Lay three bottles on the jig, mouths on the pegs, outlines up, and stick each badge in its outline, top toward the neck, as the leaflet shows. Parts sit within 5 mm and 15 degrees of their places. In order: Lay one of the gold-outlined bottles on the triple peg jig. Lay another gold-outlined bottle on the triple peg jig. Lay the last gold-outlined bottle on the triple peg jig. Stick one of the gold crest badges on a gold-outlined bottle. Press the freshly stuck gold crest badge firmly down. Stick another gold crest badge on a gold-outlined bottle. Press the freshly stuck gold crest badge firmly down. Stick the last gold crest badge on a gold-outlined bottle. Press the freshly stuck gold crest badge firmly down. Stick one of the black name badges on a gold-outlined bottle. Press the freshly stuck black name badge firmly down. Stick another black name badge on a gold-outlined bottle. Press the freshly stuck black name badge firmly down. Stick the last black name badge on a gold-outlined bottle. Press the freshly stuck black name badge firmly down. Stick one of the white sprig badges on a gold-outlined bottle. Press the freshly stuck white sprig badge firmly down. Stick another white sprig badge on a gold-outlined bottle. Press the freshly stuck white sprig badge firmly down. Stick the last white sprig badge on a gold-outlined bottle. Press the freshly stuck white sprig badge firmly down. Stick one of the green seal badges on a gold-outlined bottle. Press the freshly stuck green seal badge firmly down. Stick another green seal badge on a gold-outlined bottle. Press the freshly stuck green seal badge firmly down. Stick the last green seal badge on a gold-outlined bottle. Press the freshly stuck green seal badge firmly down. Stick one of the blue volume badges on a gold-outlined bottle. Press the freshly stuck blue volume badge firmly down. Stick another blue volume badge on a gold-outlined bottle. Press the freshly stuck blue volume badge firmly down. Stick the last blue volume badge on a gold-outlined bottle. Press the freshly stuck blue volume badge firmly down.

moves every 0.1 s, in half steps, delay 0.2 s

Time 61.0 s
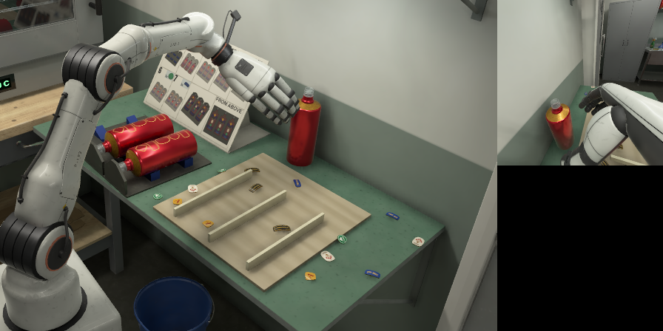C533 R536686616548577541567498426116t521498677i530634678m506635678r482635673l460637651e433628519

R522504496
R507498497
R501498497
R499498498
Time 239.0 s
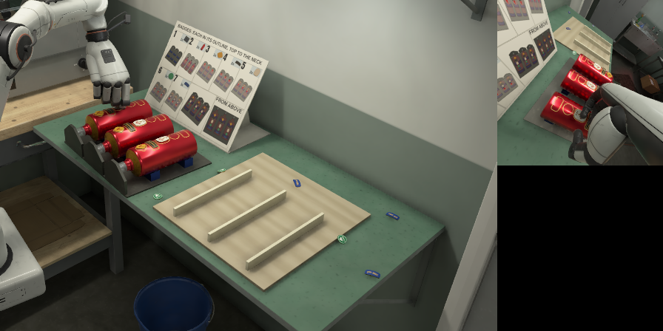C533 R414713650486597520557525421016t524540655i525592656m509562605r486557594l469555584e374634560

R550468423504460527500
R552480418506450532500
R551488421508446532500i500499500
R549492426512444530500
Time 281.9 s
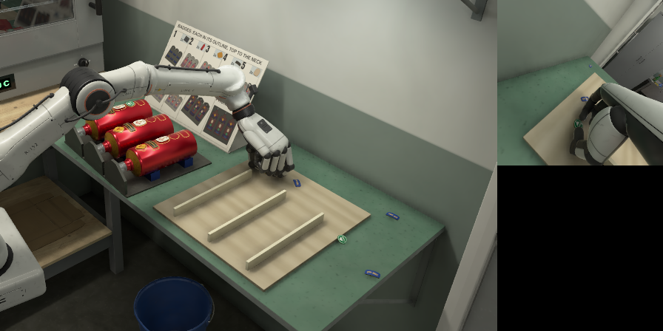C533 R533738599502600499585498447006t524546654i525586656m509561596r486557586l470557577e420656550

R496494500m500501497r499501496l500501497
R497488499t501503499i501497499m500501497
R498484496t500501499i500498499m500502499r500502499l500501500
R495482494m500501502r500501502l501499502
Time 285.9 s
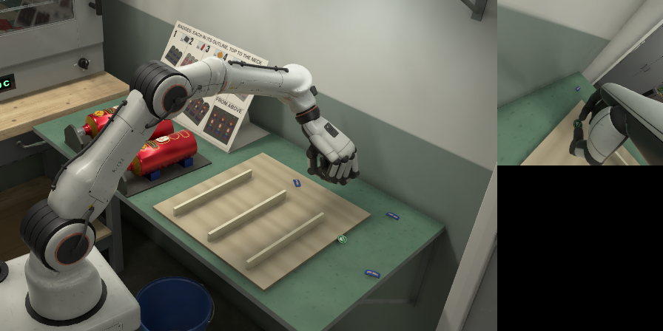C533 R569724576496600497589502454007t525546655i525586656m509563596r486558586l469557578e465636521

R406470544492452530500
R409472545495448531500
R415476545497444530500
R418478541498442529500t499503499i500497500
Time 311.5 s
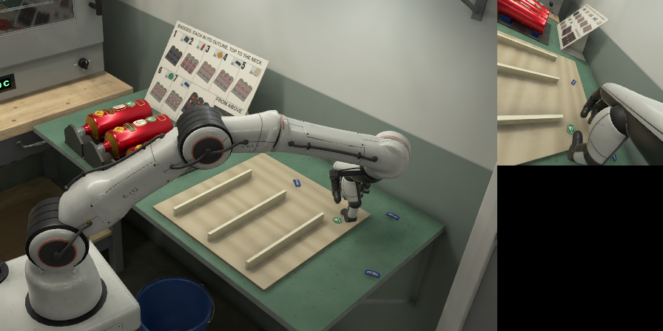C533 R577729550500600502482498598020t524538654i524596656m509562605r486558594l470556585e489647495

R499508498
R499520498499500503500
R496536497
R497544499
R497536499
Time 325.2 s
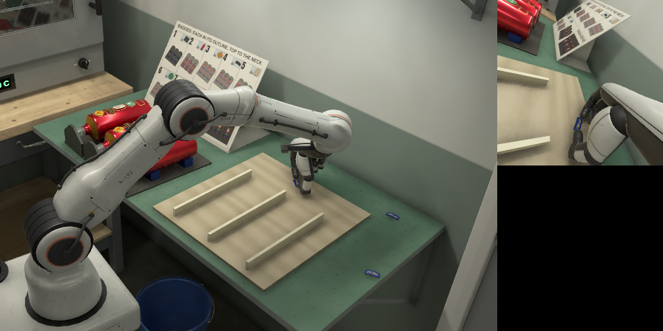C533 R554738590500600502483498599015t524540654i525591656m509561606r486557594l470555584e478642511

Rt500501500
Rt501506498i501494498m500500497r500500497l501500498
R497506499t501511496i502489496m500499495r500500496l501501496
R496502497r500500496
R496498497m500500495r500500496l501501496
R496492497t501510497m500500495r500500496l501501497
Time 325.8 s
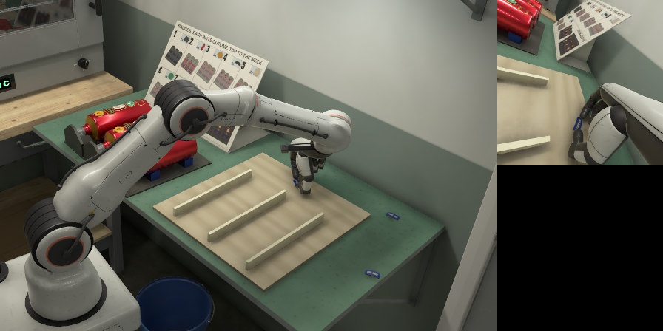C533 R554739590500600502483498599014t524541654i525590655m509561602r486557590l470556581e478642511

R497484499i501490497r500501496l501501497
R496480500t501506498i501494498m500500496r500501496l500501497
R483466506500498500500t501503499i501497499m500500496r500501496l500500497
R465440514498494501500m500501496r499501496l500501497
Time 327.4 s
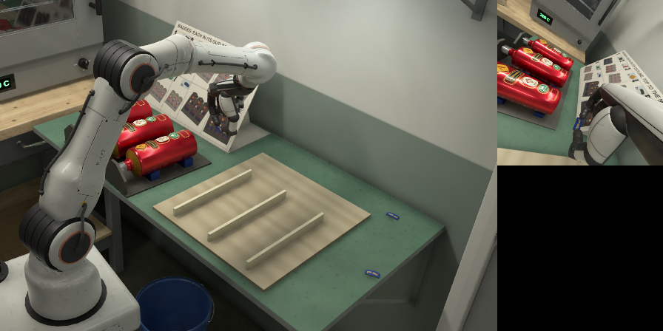C533 R494712617501600499450501587015t524541655i525590657m509563591r486560581l469559573e449624514

R379492553501484502500
R384496550501486502500
R394502543501488502500r500500501
R417508535501492502500
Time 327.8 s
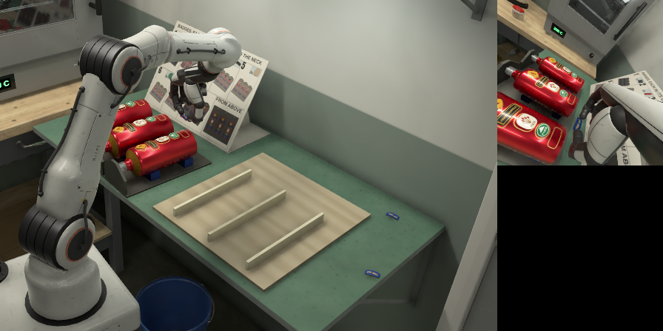C533 R468711629501600498439502579014t524541655i525590657m509563592r486560582l469558574e442623518

R448508522r499500500
R476508509
R494506501503500501500
R499502498i501496499
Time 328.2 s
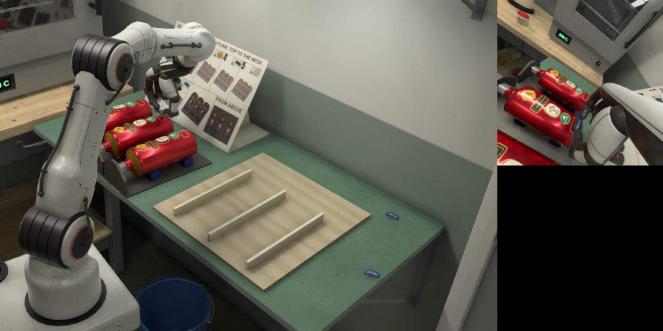C533 R452712636501600497435503576014t524541655i525590657m509563592r486560582l469558575e437624523

Rt500503499i500497499m500500501r500500501l501500501
Rm500500502r500499502l501500502
Rm500500503
Rr500499502l501500502
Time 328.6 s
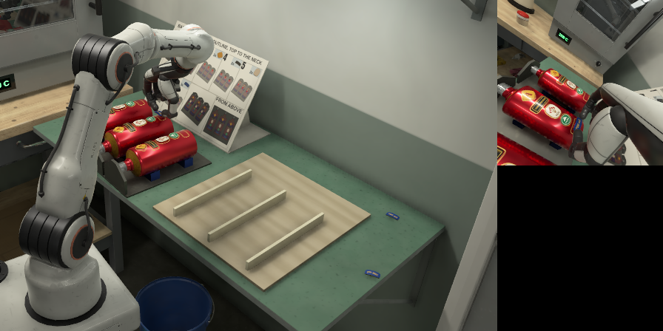C533 R452713636501600498435502576014t524541655i525590657m509563593r485560583l469558575e437624523

hold
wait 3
R500496496
hold
hold
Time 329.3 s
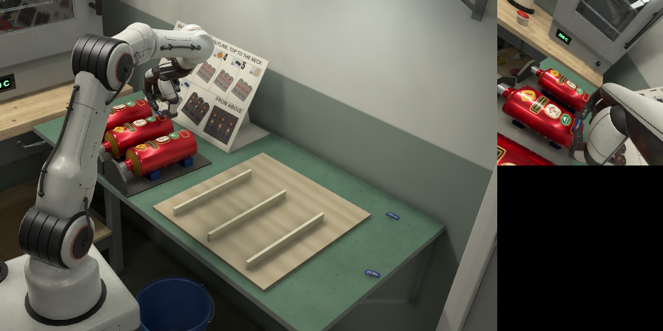C533 R452713636501600498435502576014t524541655i525590657m509563595r486559585l470558577e437624523

hold
R500506500
R500512500t500502499i500498499m500500501
R500512500t500501500i500499500
R500510500502498499500t500499500i500501500m500500499l500500501
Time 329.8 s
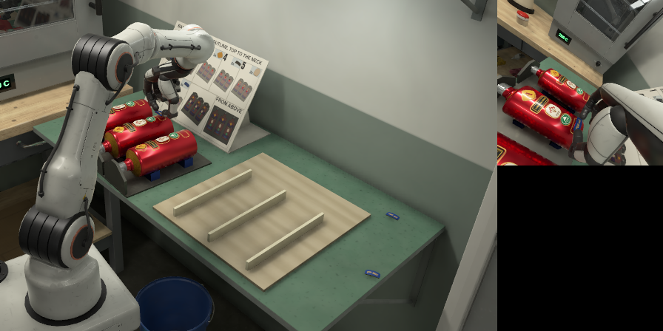C533 R452714636501600498435502576014t524541655i525590657m509563595r486559585l470558577e437624523

Rt500498500i500502500m500500499l500500501
Rt500497500i500503500l500500499
R499496498t499495500i499507500m500499504r500500503l501499502
R500494496500500500500t500497500m500499507r500498504l500500502
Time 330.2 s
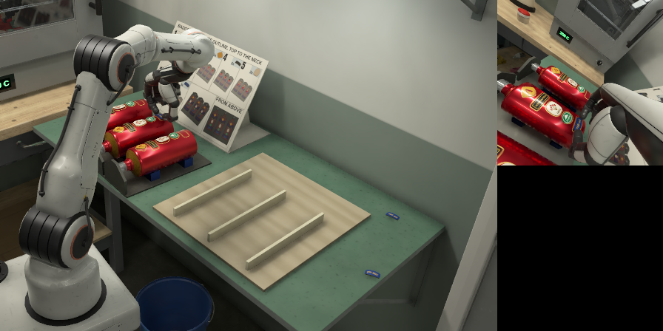C533 R452716637501600499434502576015t524540655i525591657m509563595r486559586l469557578e437625524

R506478490493500494500m500500508r500499506l500500502
R514464482486500489500i500501500r500498504l500500502
R523472469482500484500m499500503r500500503l501500502
R531492459481500483500r500500502l501500502
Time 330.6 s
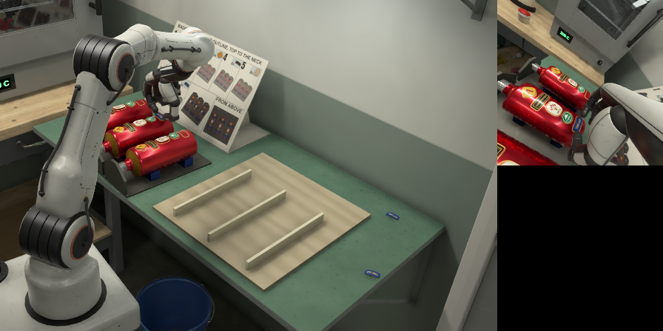C533 R453715636503600497434504575022t524536655i524597657m509562602r486557590l469557580e437625524

R522502472484500485500m500500501l501500502
R507506488486500489500m500500501r500500501
R499510498l500499502
R499510498
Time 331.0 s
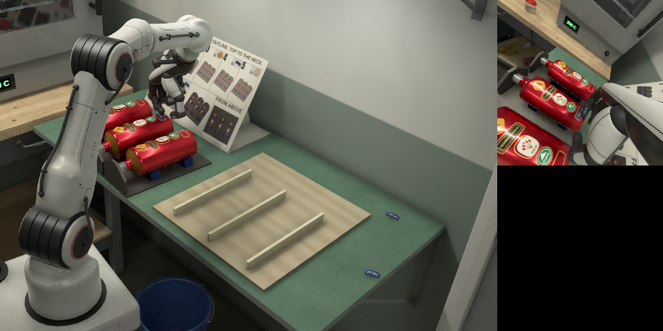C533 R458712629514598485436520574023t524536655i524598657m509562605r486557593l469557582e436624523

R500506496
Rl501499501
R498496496
R497490499
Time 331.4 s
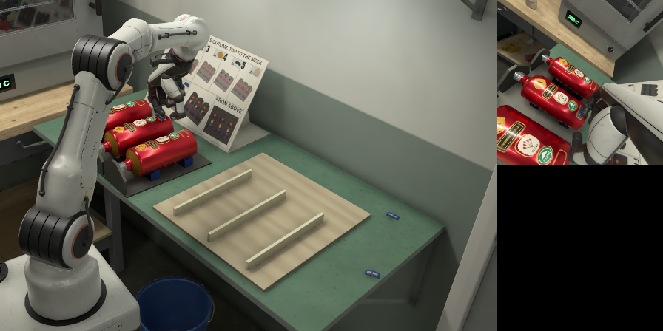C533 R458713629516597482436524573022t524536655i524597656m509562605r486557594l469556584e436625525

R495492503
R492498506
R495506503
R497510499
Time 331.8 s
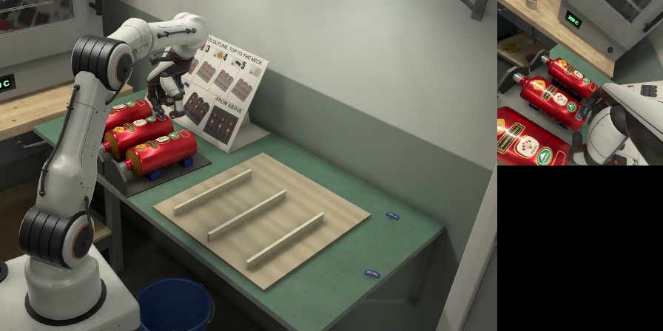C533 R458712630516597481436525573022t524536655i524597657m509562605r486557594l470555585e436625525

hold
R500506496
hold
hold
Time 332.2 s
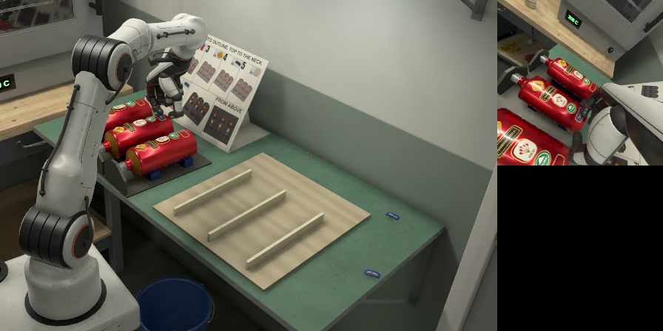C533 R457713631516597482436524573022t524536655i524596656m509562605r486557594l470555585e436626526

R506498493
R515492489499502498500t500497500i499505501
R546486476496510497500i499506501
R578480463494520496500t499497500i499504500
R604486453492532497500i500501500
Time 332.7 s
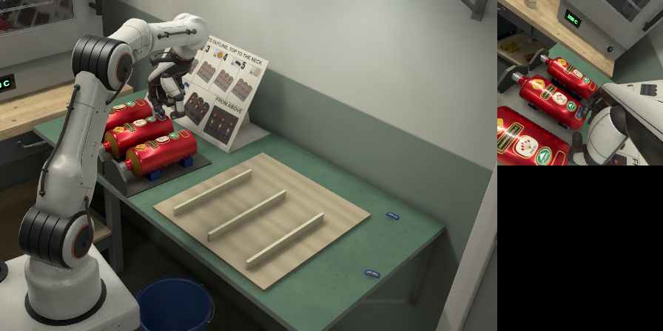C533 R459712629516597481438525574025t524535655i523599657m509562605r486557594l470555585e436626525

R615496448489542496500
R617502449489548496500i500499500
R614504451490550494500
R614508451489554492500
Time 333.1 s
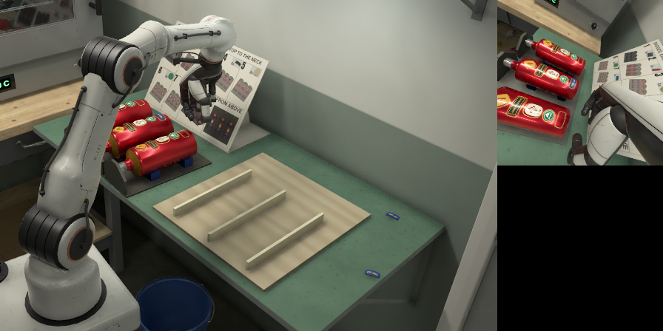C533 R482711619511595471460531586028t523532655i523602657m509562605r486557594l470555585e442625522

R611510450491558491500
R604510453494560492500
R602508454496560491500
R601508452495564489500
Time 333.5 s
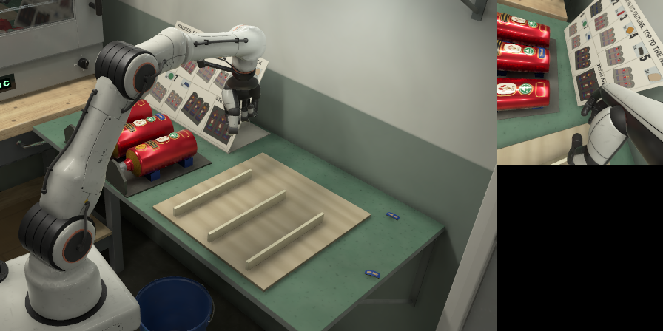C533 R506713608500592462501538592028t523532655i523601657m509562605r486557594l470555585e449627520

R598510454497564488500
R594510456499564487500
R593510454500564487500
R593508454503566483500
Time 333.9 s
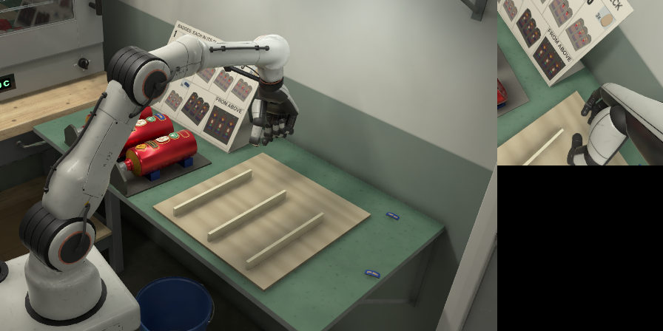C533 R528715598486592462546540580028t523532655i523601657m509562605r486557594l470555585e455629519

R590508456503562483500
R587510455506560484500
R592512452507562481500
R592510452507560481500
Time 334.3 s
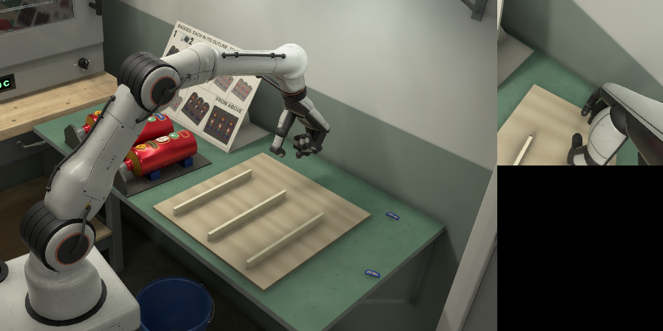C533 R548718589478594474582532548028t523532655i523601657m509562605r486557594l470555585e460631517

R596510450509560481500
R597514448509558478500
R601514448509554478500
R603516447509550478500
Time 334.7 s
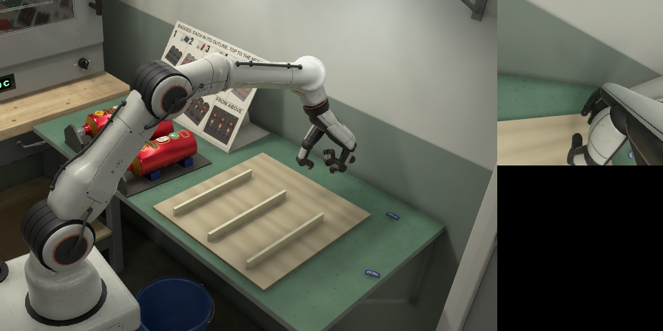C533 R569721579482598490598519506028t523532655i523601657m509562605r486557594l470555585e466634516

R609518444509548478500
R610520444509544478500
R608520447509540481500
R597522452508532483500
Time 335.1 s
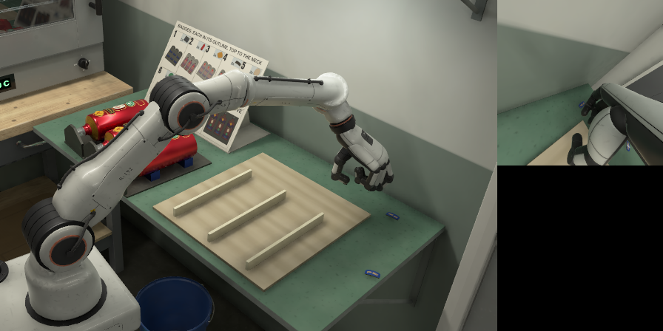C533 R593725568494600502595506470028t523532655i523601657m509562605r486557594l470555585e475642516

R577522462506524484500
R549516477
R524510491
R508502498
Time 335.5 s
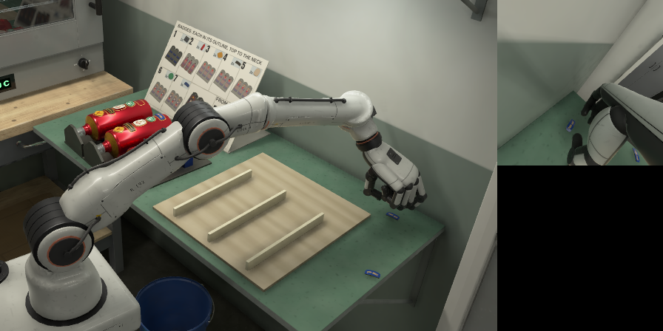C533 R613730558506600508586499450028t523533655i523601657m509562606r486557594l470555585e486656516

hold
hold
R497500499
R497500499500502500500
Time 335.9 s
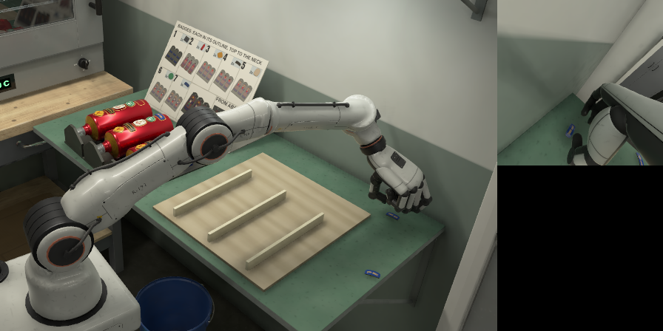C533 R615730558507599507586498450028t523532655i523601657m509562605r486557594l470555585e488659516

hold
hold
hold
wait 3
R498496501
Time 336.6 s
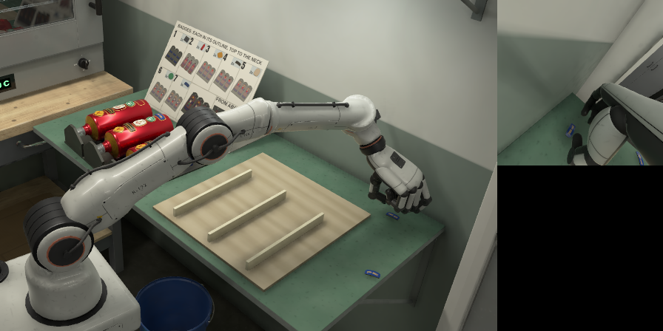C533 R615731558507599507586498449028t523532655i523601657m509562605r486557594l470555585e488659517

hold
R497498499
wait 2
R498506501502500499500
R499518503
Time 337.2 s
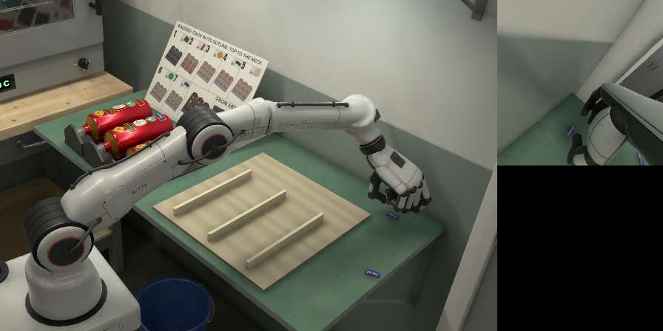C533 R615731558507599507586498449028t523532655i523601657m509562605r486557594l470555585e488659517

R499534503
R499542503502498499500
R498534501
R497520499500500500500
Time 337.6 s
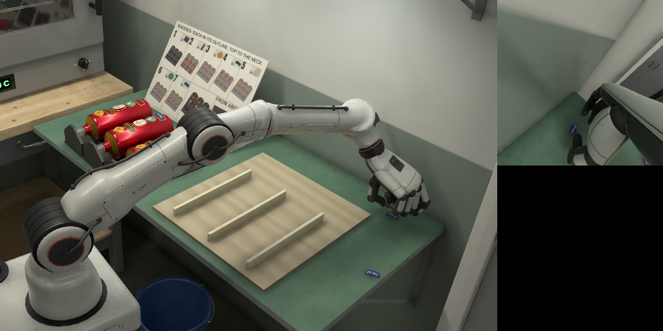C533 R615735559507599508586498449028t523532655i523601657m509562605r486557594l470555585e488660517

R497508499
hold
Rt501500500
hold
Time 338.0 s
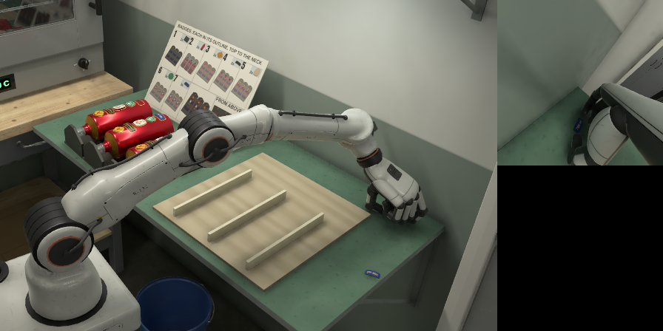C533 R615740559507599508586498450028t523533655i523601657m509562605r486557594l470555585e489661517

R499500498
R499502498i500500499
R499504498t500499500
Rt501504501i501498500
R499504498t501506501i501492501
Rt501506501i501489501
Ri500495500
Rt500502500i500496500
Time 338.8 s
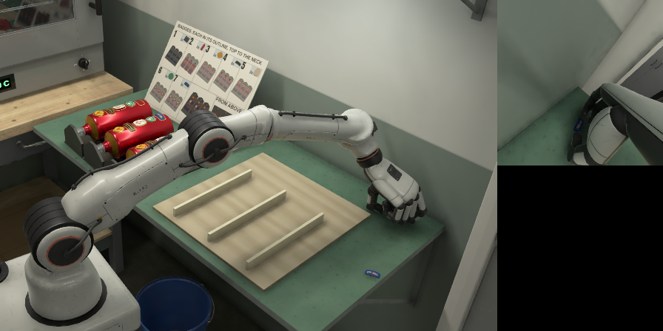C533 R615741559507599508586498450021t524537654i524596657m509562605r486557594l470555585e489662517

hold
Rt500502500
Rt500503500
Rt500501500i500498499
Rt500504499i501493498m500500497r500501497l500501497
Rt501508497i502490496m500500495r500500496l501501496
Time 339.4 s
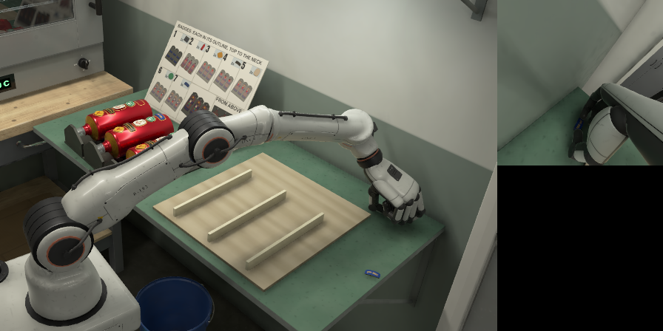C533 R615741559507599508586498450014t524541654i525591656m509561605r486557594l470555585e489662517

Rt501507498r500500496
R497500499t501508498m500500495r500500496l501501496
R497498499t500507498i501491497m500500496r500500496
R497492499m500500496r500501496l501501497
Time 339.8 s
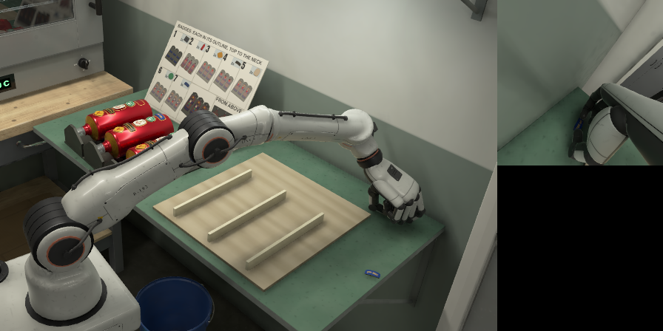C533 R615741559507599508586498450014t525541654i525591656m509562600r486557590l470556581e489662517

R496484500t500506498i501492497m500500496r500501496l500501497
R494480501t500504499i501495498m500500496r500501496l500501497
R486478504500498500500t500502499i501497499m500501496l500501497
R466460516500488500500m500501499r499502499l500500499
